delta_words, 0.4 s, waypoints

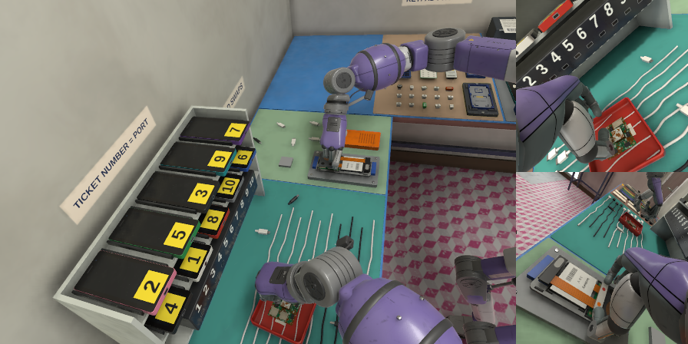R 125 686 677, 0 100 0, -31 0 -95, 26, tips 17 18 107, 17 74 108, 6 45 63, -10 43 56. L -50 657 282, 0 100 0, 89 0 -46, 12, tips 18 -28 107, 18 -66 108, 6 -44 74, -10 -40 66. Base. Camera 719, -11 71 69, 99 15 0

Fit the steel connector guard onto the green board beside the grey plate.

R down 10 close 15t500511497i501490497m500500500r500500500 L right 0 open 1t500500500m500500500r500500500 B500500500
